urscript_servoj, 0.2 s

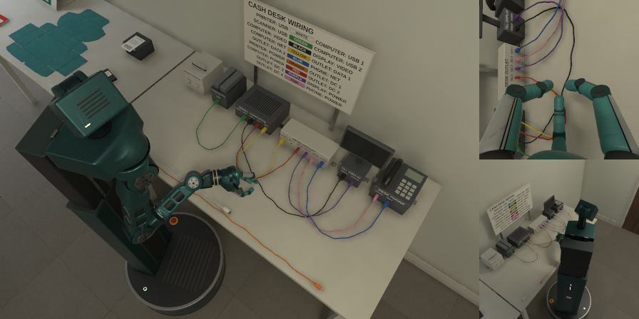R joints -54 -22 136 130 37 46, 368 226 89, 66 33 -67, -60 -29 -74, 24, tips 0 -20 152, 18 10 152, -17 10 152. Torso joints 594. Base. Camera 533 -392 1292, -17 50 -85, 96 28 -3
servoj([-0.9433, -0.3864, 2.3653, 2.2629, 0.6480, 0.7952])
rq_move(214)
set_thumb([0.000, -0.020, 0.152])
set_index([0.018, 0.010, 0.152])
set_middle([-0.017, 0.010, 0.152])
set_torso([0.594])
set_base([0.000, 0.000, 0.0000])

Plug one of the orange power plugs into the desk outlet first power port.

servoj([-0.7718, -0.3507, 2.3437, 2.3243, 0.6288, 0.7290])
rq_move(215)
set_middle([-0.016, 0.010, 0.152])
set_base([0.000, 0.000, -0.0001])
